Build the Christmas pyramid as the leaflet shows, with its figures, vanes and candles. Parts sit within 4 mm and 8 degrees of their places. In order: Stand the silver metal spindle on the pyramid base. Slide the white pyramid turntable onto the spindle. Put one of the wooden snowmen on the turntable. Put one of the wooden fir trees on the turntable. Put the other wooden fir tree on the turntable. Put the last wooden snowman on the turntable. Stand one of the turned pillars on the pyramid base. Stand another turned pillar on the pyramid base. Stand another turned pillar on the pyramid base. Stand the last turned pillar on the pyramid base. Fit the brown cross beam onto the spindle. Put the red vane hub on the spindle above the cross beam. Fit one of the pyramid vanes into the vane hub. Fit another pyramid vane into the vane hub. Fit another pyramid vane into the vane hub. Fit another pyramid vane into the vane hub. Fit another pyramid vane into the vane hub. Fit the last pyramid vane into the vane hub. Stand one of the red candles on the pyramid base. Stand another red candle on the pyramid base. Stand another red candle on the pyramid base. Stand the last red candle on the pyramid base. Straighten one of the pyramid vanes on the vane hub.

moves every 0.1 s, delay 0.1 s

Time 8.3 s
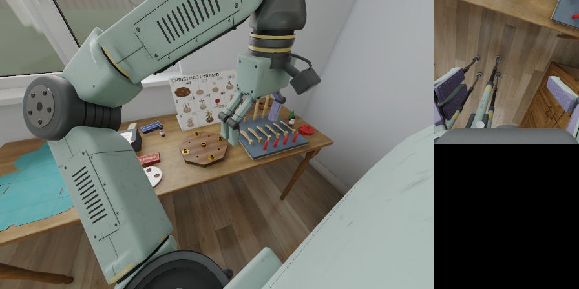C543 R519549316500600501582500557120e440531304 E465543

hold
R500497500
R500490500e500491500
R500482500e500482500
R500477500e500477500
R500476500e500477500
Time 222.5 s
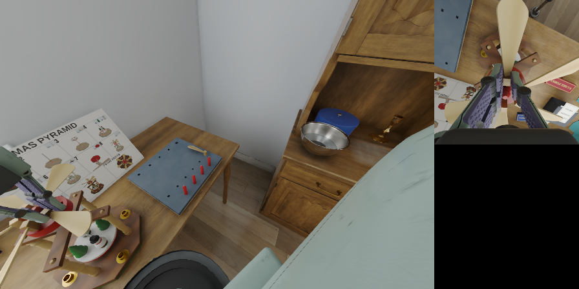C543 R410575281505600500482501402012e419546198 E465543

R497500493500527500500e505496496
R496500493500527500500e505496496
R495500494500527500500e505495496
R495500495500524500500e501500498
R495500496500520500500e498505500
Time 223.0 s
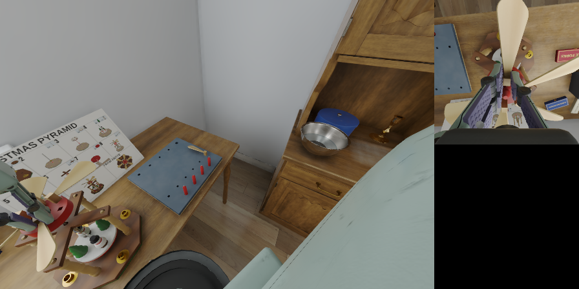C543 R407575278504600498438501422012e422544195 E465543

R496500498500514500500e499503500
R498500499500508501500e502498499
R500500500500504501500
R500500500
hold
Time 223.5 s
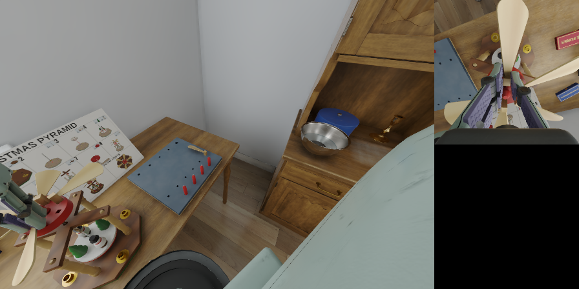C543 R406575277503600497424500435012e422544195 E465543

hold
hold
R500500500500500500510
R500500500500500500508
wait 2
R500499500
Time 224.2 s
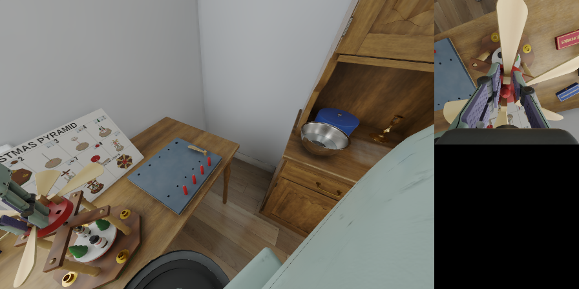C543 R406575277503600497424500435020e422544195 E465543

R500493500
R500486501
R501483503500501500500
R504485507500503500500
R512492518500507500500e489498517
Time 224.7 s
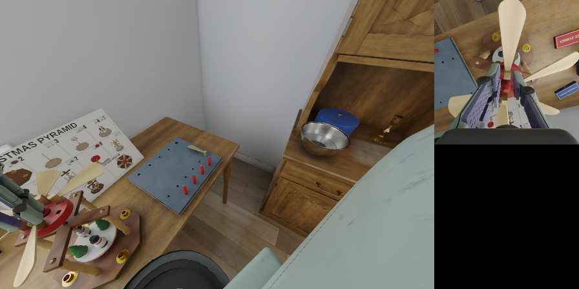C543 R406570277503600497424500435020e422542197 E465543

R520500530500511500500e484500526
R527505540500517500500
R530508543500521500500
R531508543501523500500
R531508543501525500508
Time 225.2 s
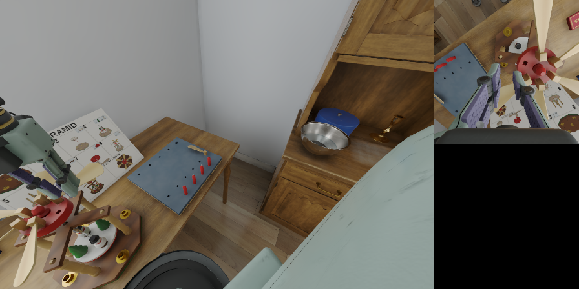C543 R417570294502600496410500456020e414540211 E465543

R531508542501527500500
R530507540501528500500
R529506539502529499500
R530505539502530499500
R529503537501530500500
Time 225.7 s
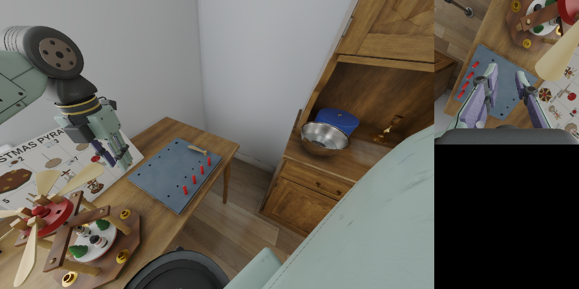C543 R434574316500600497400500505028e407541236 E465543

R530501537501530500500
R529501536501530499500
R530503536501531499500
R528509534501530500500
R526516533501530500500
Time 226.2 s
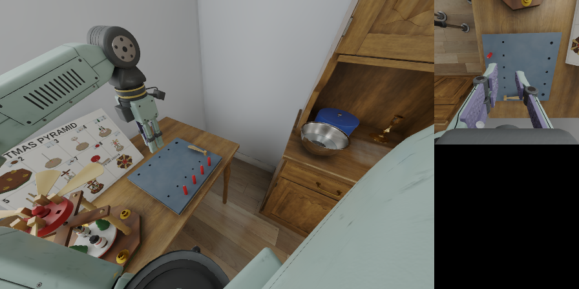C543 R449575336499600497419501558028e408543262 E465543

R522523532501530499500
R520529531501530499500e508511531
R519531531501530499500e509506526
R518532531501530500500e510512529
R517533531501528499500e509520529
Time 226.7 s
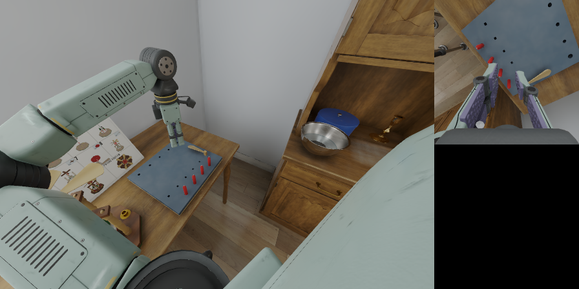C543 R462588353499600498463501593028e413549282 E465543

R517534531501527499500
R516531528501524500500
R513526523501519500500
R508518516501513499500
R505511510501508499500
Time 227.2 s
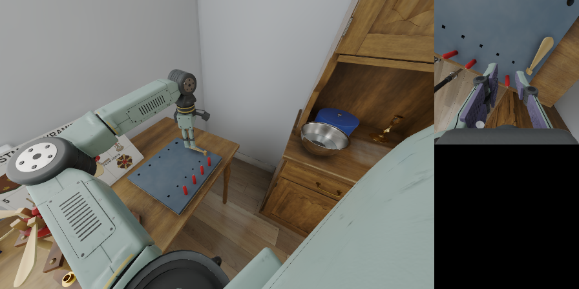C543 R470604369499600499509501600028e418559297 E465543

R502505504
hold
hold
hold
R501501501500501500500
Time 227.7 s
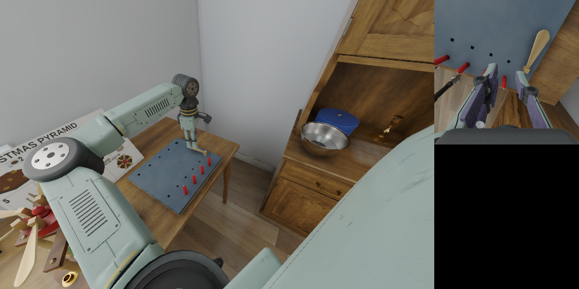C543 R472607371499600500516501599028e420561300 E465543

R506506504499503500500e505494504
R512515509498507499500e511488509
R516522514498511499500e516482512
R517527517499513499500e521478514
R513527520500512499500e523476513
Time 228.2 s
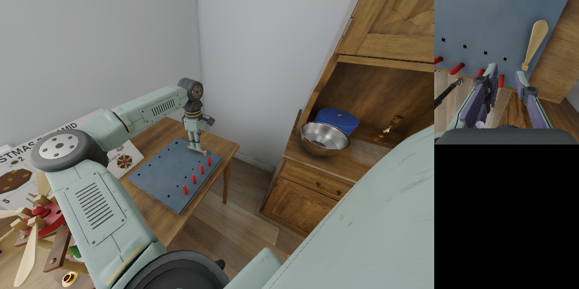C543 R476613375500600497526503597028e424556303 E465543

R507522521502510499500e522477511
R502516519503508500500e519480508
R499510514503506500500e513486505
R499504508502503500500e507492502
hold
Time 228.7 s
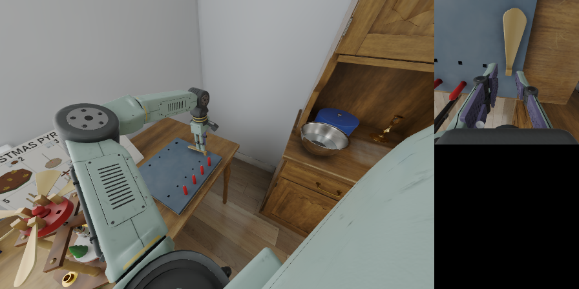C543 R480624385500600499542501591028e435546309 E465543

hold
R499500500
hold
R500503500
R501508500e497508501
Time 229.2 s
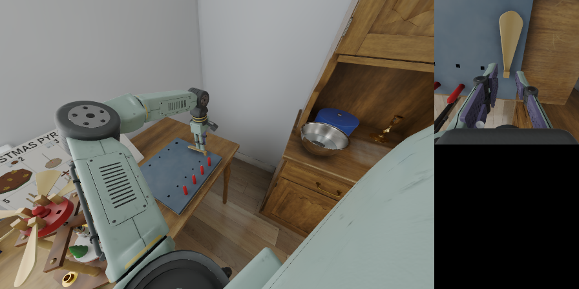C543 R479624386500600500543500590028e435545309 E465543

R500513500e494515502
R500516500501501500500e494517503
R500516500e496513503
R500514500
R500511500
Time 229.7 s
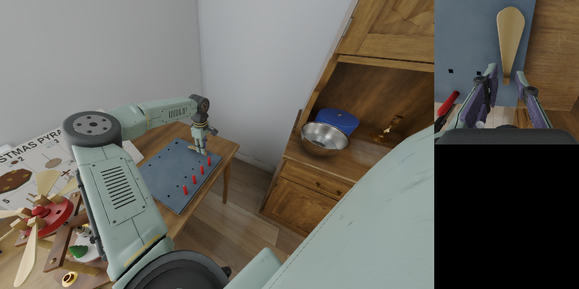C543 R479631386500600501544499590028e433551310 E465543

R500507500
R500504500
hold
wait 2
R500500500500500500481
hold
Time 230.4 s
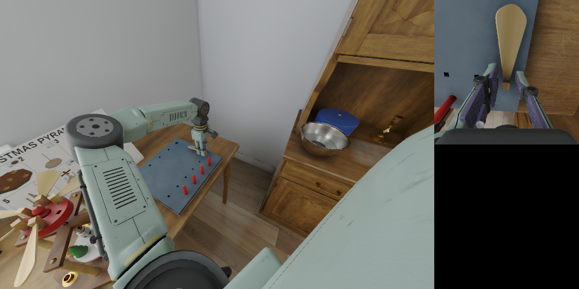C543 R479634386500600501544499590028e433553310 E465543

hold
hold
hold
hold
hold
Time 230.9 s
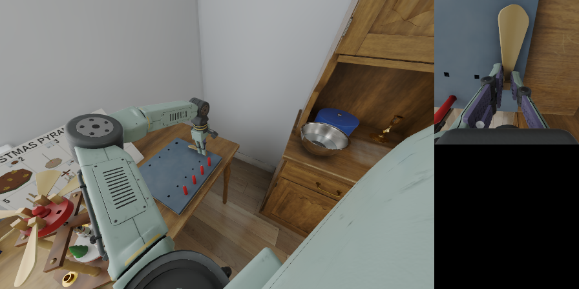C543 R479634386500600501544499590012e433553310 E465543

R500500500500500500496
R500497500
R500491500
R500485500500499500500
R500481500
R498477496500496500500e498492495
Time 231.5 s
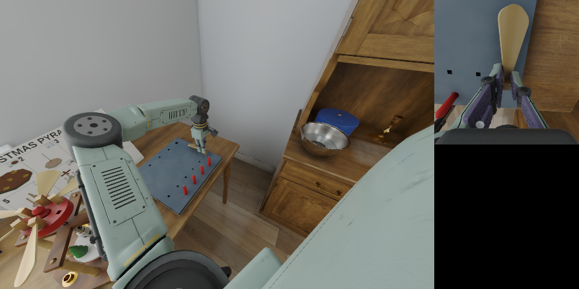C543 R479631386500600501543499590012e433552310 E465543

R493471488500489500500e489495488
R486468480500482500500e480499481
R481467475499477500500e477499476
R480469472499473500500e477499474
R480470471499470501500e478502474
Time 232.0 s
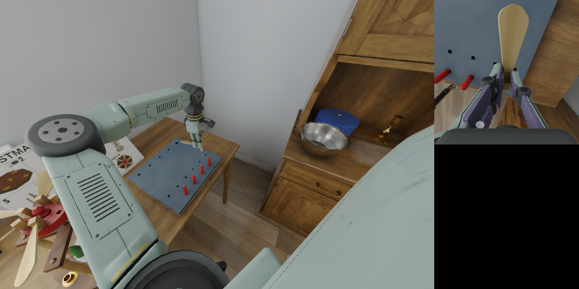C543 R474615378500600501520499598012e426549302 E465543

R480472471500469501500e481497473
R481475473499468500500e484494473
R483477474499469500500e487496476
R483477475499468501500e489492475
R483478475499468501500
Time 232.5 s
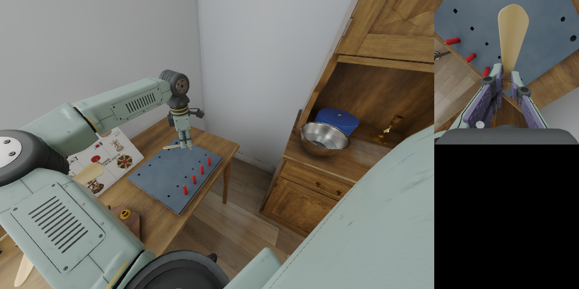C543 R464601363499600501465498594012e416547287 E465543

R483479476499468501500e493488475
R484480477499469500500e491497477
R484481478499469500500e493494477
R484481477499468501500
R484481476499468501500e497489474
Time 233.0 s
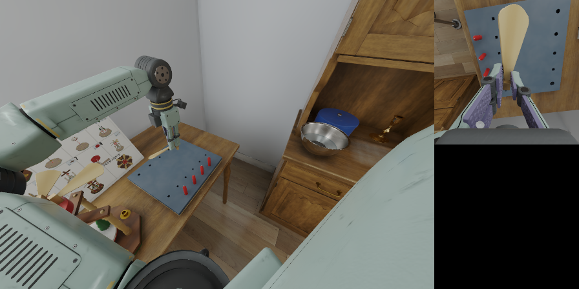C543 R455590350498600500418499558012e411542273 E465543

R485481477500468500500e495498477
R484483478499469500500e497495477
R484483477499468501500e501487473
R484483476499468501500e500490474
R484483476499468500500e497499476
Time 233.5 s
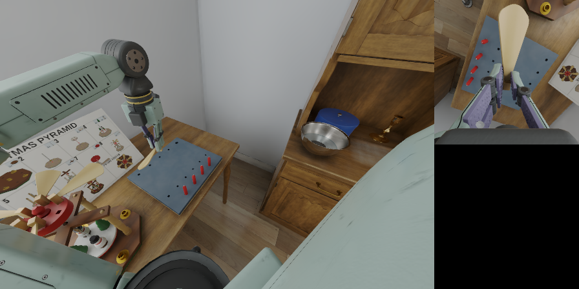C543 R447579338498600498400498502012e410537259 E465543

R483484476499468500500e499496475
R482485475499468500500
R483484474499469500500
R482485474498469500500e502498473
R481486473498468500500e501502474
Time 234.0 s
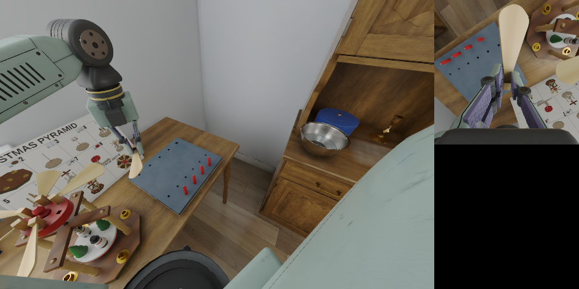C543 R438571324500600497416498446012e411533243 E465543

R481488472499469500500e505496469
R480488470499469500500e505497468
R479490469499470500500e501507471
R477492467499470500500e499513472
R475495464499469500500e501514469
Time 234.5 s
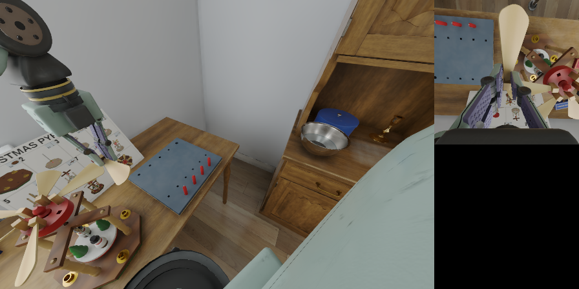C543 R427564308502600496460497408012e412534227 E465543

R474499462499471500500e505512465
R475504464499475500500e506513466
R478510468499479500500e511507467
R483513475499484500500e512503472
R490512485499491500500
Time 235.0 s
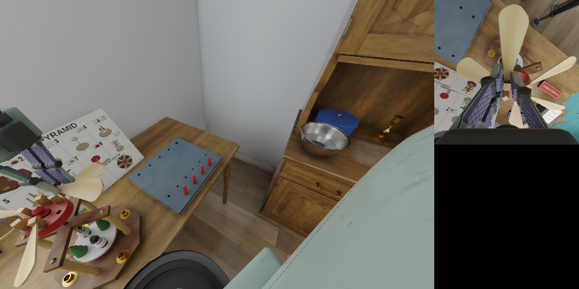C543 R414565289505600497509497400012e415541209 E465543

R495509494499495500500
hold
hold
hold
R501501500
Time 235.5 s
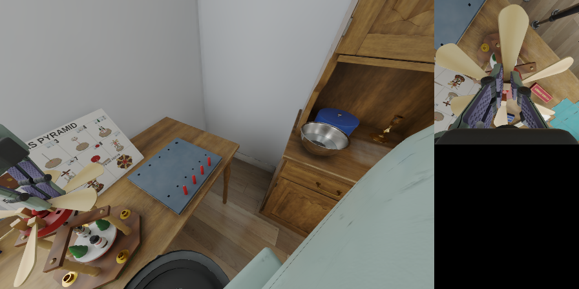C543 R412568285505600496519495402012e417541204 E465543

R501504500
R501505501500499500500
R500505501
R500504501499499500500
R500504500
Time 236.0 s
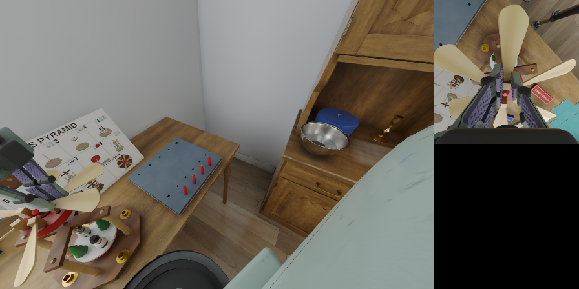C543 R412570285505600496520495402012e417542204 E465543

R500503500500500500500
R500502500
R500502500
R500503500
R500504500
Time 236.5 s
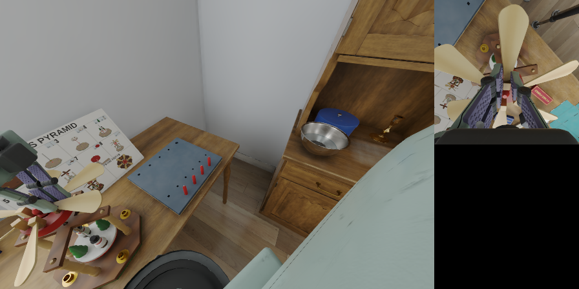C543 R412572285505600496520495402012e417543204 E465543

R501505500
R501505499
R500505499
R500505500
R500504500
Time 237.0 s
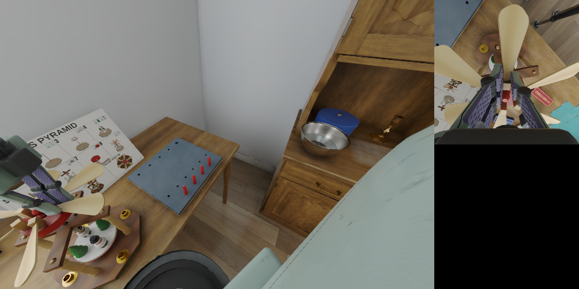C543 R412575285505600496520495402012e417544203 E465543

hold
hold
hold
R501501500502499502500
R502502500503499504500
R503502499503499505500
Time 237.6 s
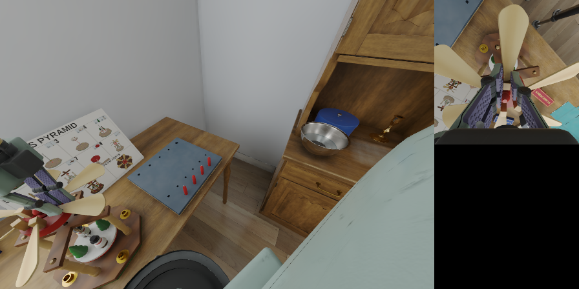C543 R412575285504600497521496402012e417544202 E465543

R502502499503499505500
R501501500502499503500
hold
hold
hold
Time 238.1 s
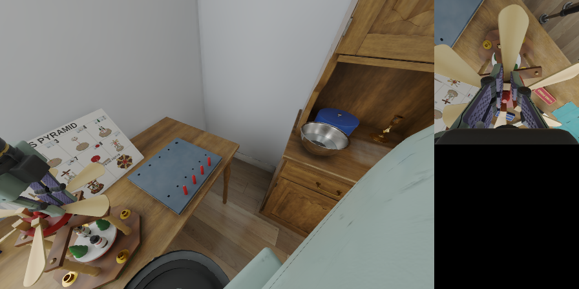C543 R413576285497600501522501403012e419544199 E465543

hold
R500501500500500500510
R500501500500500500508
hold
hold
R500496499
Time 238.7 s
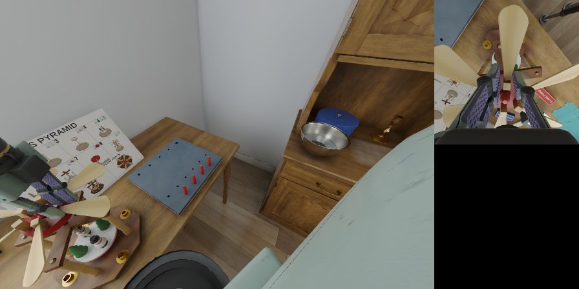C543 R413576285497600501522501403020e419545199 E465543

R500490498
R501484499
R502481500
R504480509500501499500e494495513
R507482522501502497500e488495525
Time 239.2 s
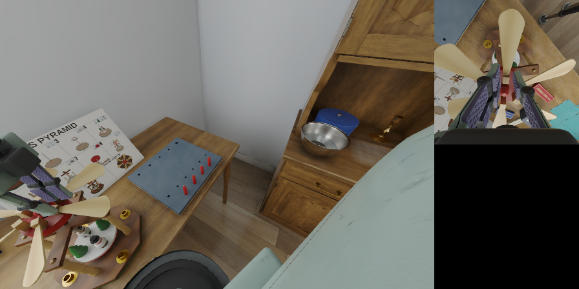C543 R413570285497600501522501403020e420542200 E465543

R511485535501502495500e483496537
R514489543501503495500e483495544
R515492544501504494500e487493543
R514494540501504494500e491493538
R511497530501503495507e494497528
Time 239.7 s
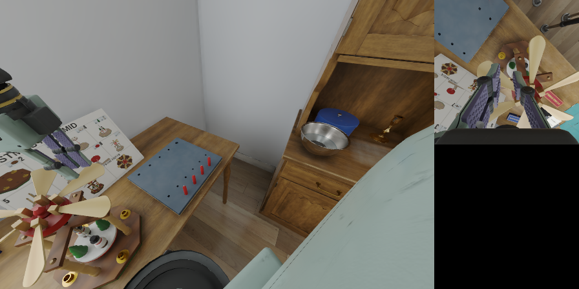C543 R419563303506600502517501402020e412539219 E465543

R507498519501502497500
R504499510
R502499504501500499500
hold
hold
